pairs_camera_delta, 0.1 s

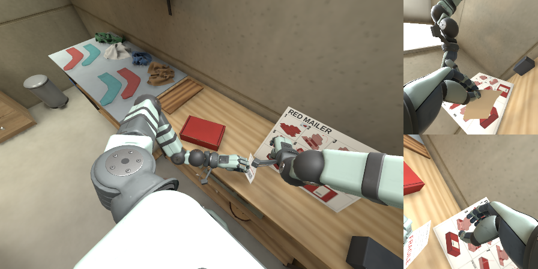R 263 60 552, 9 35 93, 34 -89 30, 32, tips 13 21 104, 18 65 106, 3 64 105, -11 64 102. L 173 144 592, 81 42 40, -56 37 74, 1, tips 13 -31 105, 18 -42 103, 3 -47 105, -10 -48 102. Base. Head 42 57. Camera 1518, 0 -54 -84

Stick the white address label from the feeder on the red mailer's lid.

R: position x=+0 y=+0 z=+0 grip=+1 thumb thumb_x=+0 thumb_y=+0 thumb_z=+0 index index_x=+0 index_y=+1 index_z=-1 middle middle_x=+0 middle_y=+0 middle_z=+0 | L: position x=+0 y=+0 z=+0 grip=-1 thumb thumb_x=+0 thumb_y=+0 thumb_z=+0 index index_x=+0 index_y=+1 index_z=+0 middle middle_x=+0 middle_y=+0 middle_z=+1 | base forward=+0 left=+0 turn_left=+0.0 | head pan=-0.1 tilt=+0.0
